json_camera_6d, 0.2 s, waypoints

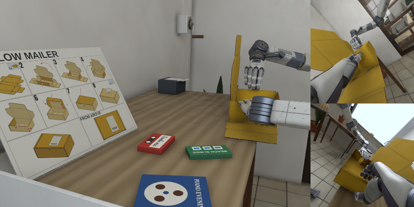R 435 -67 1169, -12 99 -5, -37 -9 -92, 50, tips 15 14 125, 21 79 126, 4 78 126, -12 80 121, -27 83 110. L 339 81 928, 9 69 72, -20 72 -67, 29, tips 55 -104 74, 27 -144 96, 4 -153 102, -18 -145 97, -40 -123 85. Base. Camera 1079, 0 -97 -24
{"right": {"position": [0.435, -0.067, 1.169], "rotation": [0.920, 0.096, -0.380, -0.372, -0.092, -0.924], "gripper": 0.050, "thumb": [0.015, 0.014, 0.125], "index": [0.021, 0.079, 0.126], "middle": [0.004, 0.078, 0.126], "ring": [-0.012, 0.080, 0.121], "little": [-0.027, 0.083, 0.110]}, "left": {"position": [0.339, 0.081, 0.928], "rotation": [0.976, 0.082, -0.203, -0.199, 0.719, -0.666], "gripper": 0.029, "thumb": [0.055, -0.104, 0.074], "index": [0.027, -0.144, 0.096], "middle": [0.004, -0.153, 0.102], "ring": [-0.018, -0.145, 0.097], "little": [-0.040, -0.123, 0.085]}, "base": [0.000, 0.000, 0.000]}

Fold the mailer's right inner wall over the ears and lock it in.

{"right": {"position": [0.445, -0.093, 1.159], "rotation": [0.813, 0.127, -0.568, -0.561, -0.089, -0.823], "gripper": 0.072, "thumb": [0.015, 0.004, 0.124], "index": [0.021, 0.092, 0.125], "middle": [0.004, 0.092, 0.125], "ring": [-0.012, 0.091, 0.121], "little": [-0.027, 0.089, 0.109]}, "left": {"position": [0.340, 0.090, 0.929], "rotation": [0.976, 0.056, -0.209, -0.188, 0.701, -0.689], "gripper": 0.029, "thumb": [0.055, -0.104, 0.074], "index": [0.027, -0.143, 0.098], "middle": [0.004, -0.153, 0.102], "ring": [-0.019, -0.144, 0.098], "little": [-0.039, -0.112, 0.095]}, "base": [0.000, 0.000, 0.000]}
